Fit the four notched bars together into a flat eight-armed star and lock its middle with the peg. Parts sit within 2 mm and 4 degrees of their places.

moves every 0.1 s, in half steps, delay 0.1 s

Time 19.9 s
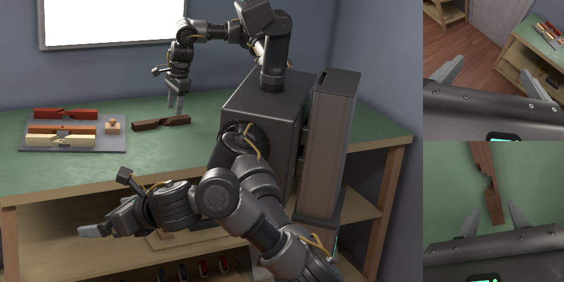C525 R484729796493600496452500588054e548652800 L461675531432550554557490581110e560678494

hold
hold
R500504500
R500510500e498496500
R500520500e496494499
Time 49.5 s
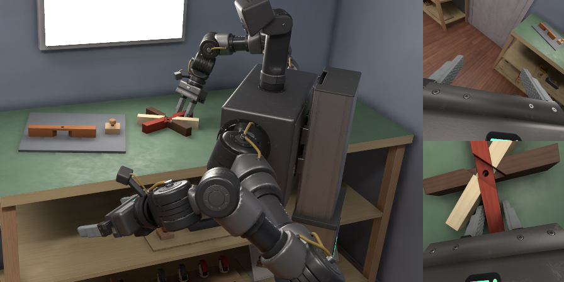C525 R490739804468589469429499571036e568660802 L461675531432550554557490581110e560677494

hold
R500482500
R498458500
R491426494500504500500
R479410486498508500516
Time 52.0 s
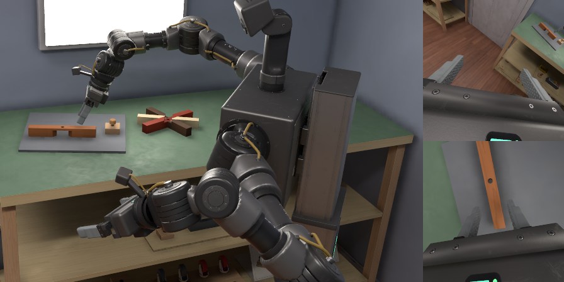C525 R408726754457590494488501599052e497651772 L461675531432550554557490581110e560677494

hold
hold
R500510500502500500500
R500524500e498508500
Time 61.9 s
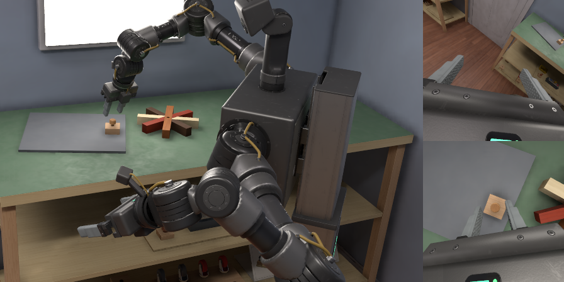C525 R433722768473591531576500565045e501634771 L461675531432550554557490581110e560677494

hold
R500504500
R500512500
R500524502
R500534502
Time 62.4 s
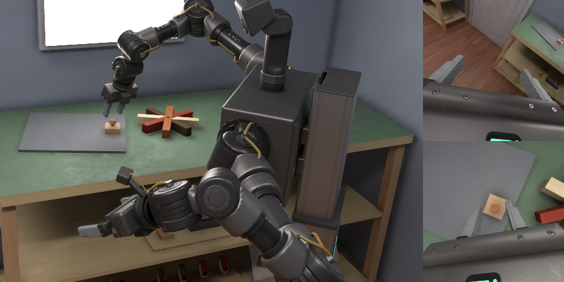C525 R433725768473591531576500565045e501635771 L461675531432550554557490581110e560677494

R502534500
R502524500
R502514500e497520505
hold
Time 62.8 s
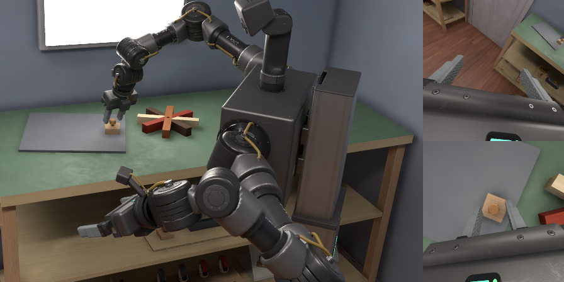C525 R433730768473591531576500565045e500639771 L461675531432550554557490581110e560677494

R500502500
hold
R500500500502500500460
R500500500502500500460
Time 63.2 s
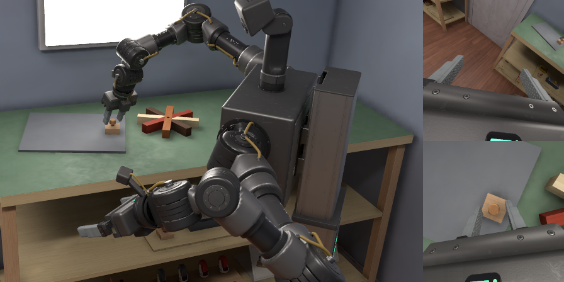C525 R433730768473591531576500565045e500640772 L461675531432550554557490581110e560677495

R500500500500500500460
R500500500500500500466
hold
hold
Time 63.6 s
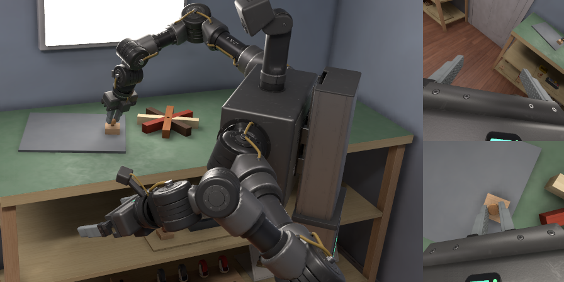C525 R433730768473591532576500565021e499640772 L461675531432550554557490581110e560677495

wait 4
R500482500
R503464503
R518442511
R540436520
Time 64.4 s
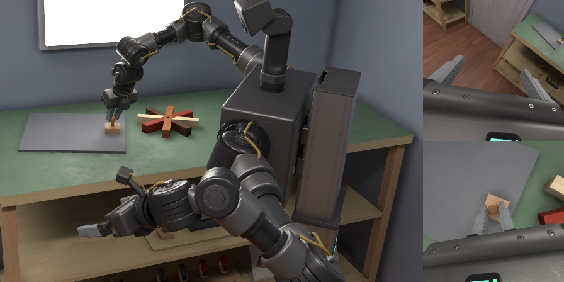C525 R434724769473591532576500565021e502637772 L461675531432550554557490581110e560677494

R568452535
R587480546
R596498554e590496559
R598500555e592500554
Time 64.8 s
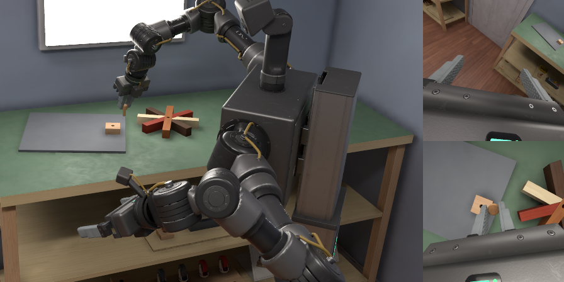C525 R447718776472591532576500565021e517633783 L461675531432550554557490581110e560677495

R596500553
R599500551
R597500551
R589504549
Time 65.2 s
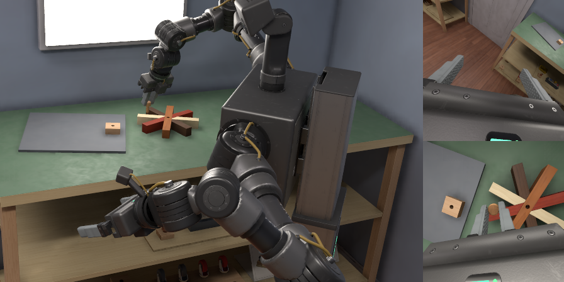C525 R466718786472591532576500565021e537636793 L461675531432549554557490581110e560677495

R570516540
R549528527
R524530512
R509526504
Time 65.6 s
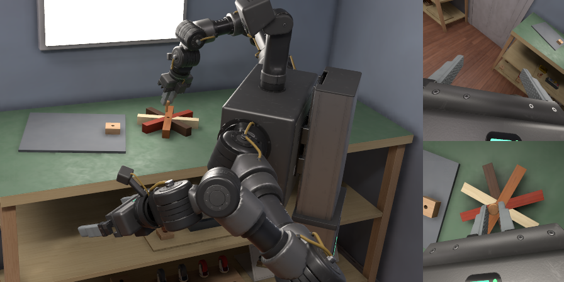C525 R479721794473591532576500565021e549641798 L461675531432550554557490581110e560677494

R502516500
hold
hold
hold
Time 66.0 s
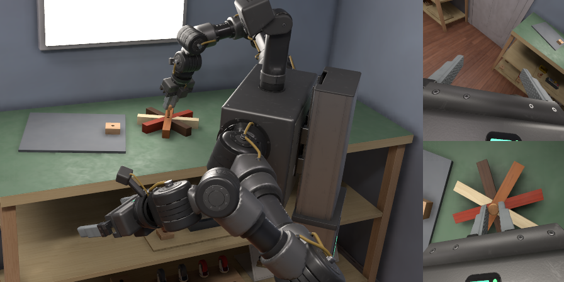C525 R479724794473591532576500565021e549643798 L461675531432550554557490581110e560677494

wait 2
R498504500
R498506500
R500510500
R500510500e496498499
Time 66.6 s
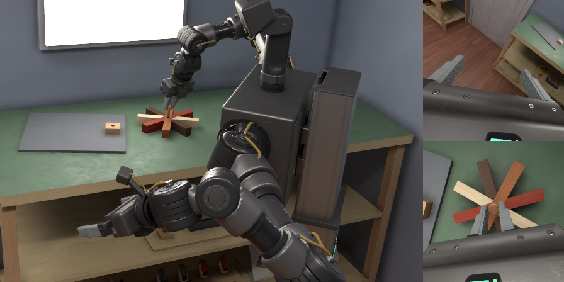C525 R479725794473591532576500565021e548643798 L461675531432550554557490581110e560677495

R502512500
R500510500
R500512500
R500512500
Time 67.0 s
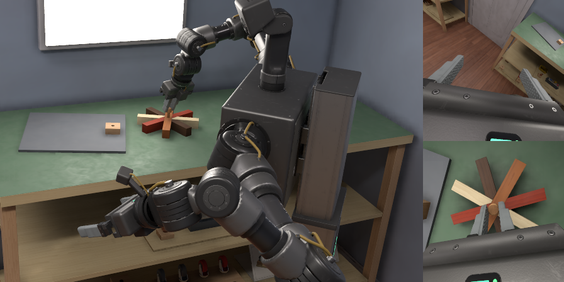C525 R479728794473591532576500565021e548643798 L461675531432550554557490581110e560677495

R500512500
R500510500
R500510500
R500510500
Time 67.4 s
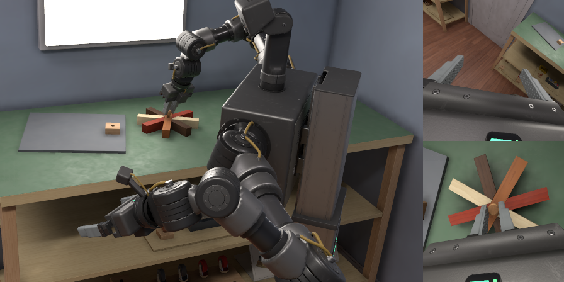C525 R479729794473591532576500565021e547644798 L461675531432550554557490581110e560677495

R500512500
R500512500e498512501
R500512500e503520505
hold
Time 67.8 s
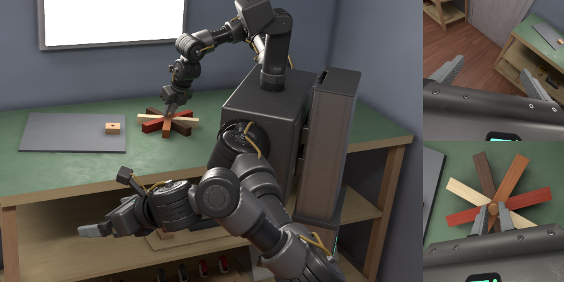C525 R479732794473591532576500565021e547647798 L461675531432550554557490581110e560677495

hold
hold
hold
R500500500499500498519
hold
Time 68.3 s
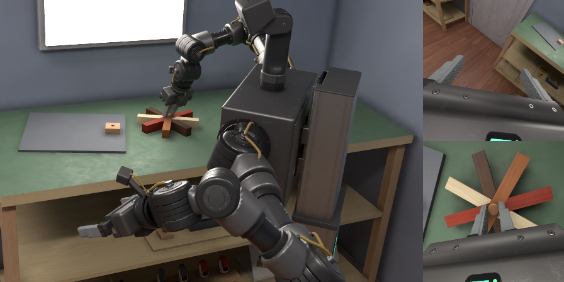C525 R479732794473591532576500565021e547647799 L461675531432550554557490581110e560677495

R500500500500500500500
R500500500
hold
hold
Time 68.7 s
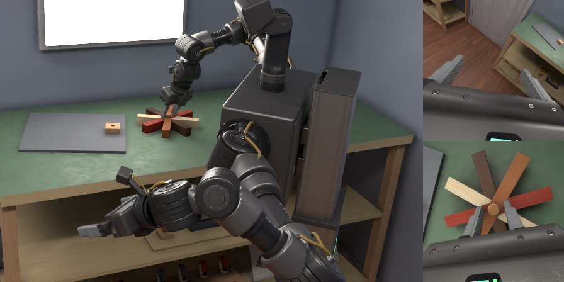C525 R479732794473591532576500565040e547647799 L461675531432550554557490581110e560677495

R500484500500500500530
R500466500
R505438495
R514420487
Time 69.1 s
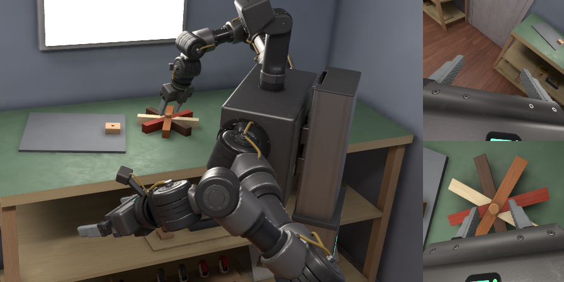C525 R479726794473591532576500565070e549645799 L461675531432550554557490581110e560677495

R528418470e521452491
R539426458e522442487
R544436453e523436483
R544444455e520446484
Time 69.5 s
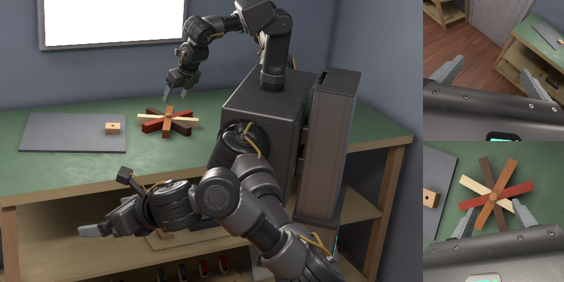C525 R486711786472591532576500565070e553635796 L461675531432550554557490581110e560677494

R535460467e516458485
R522474479e509470490
R511488490
hold
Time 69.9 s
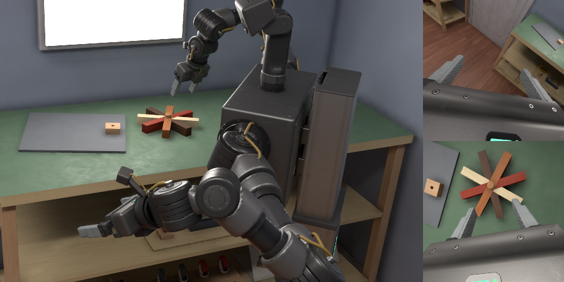C525 R491705782473591532576500565070e556628795 L461675531432550554557490581110e560677495

hold
hold
hold
hold
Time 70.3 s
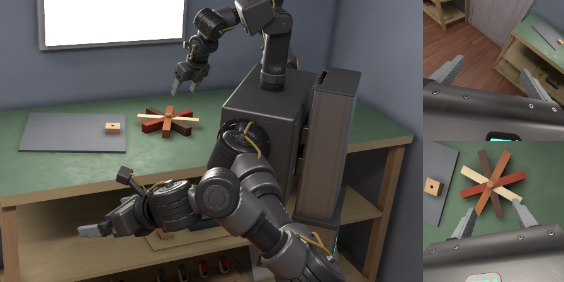C525 R491705782473591532576500565070e556628794 L461675531432550554557490581110e560677495

hold
hold
hold
hold
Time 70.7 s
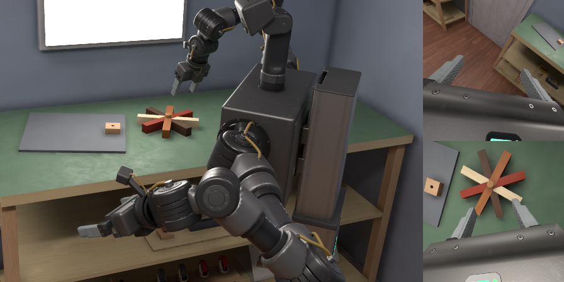C525 R491705782473591532576500565070e556628795 L461675531432550554557490581110e560677495

done
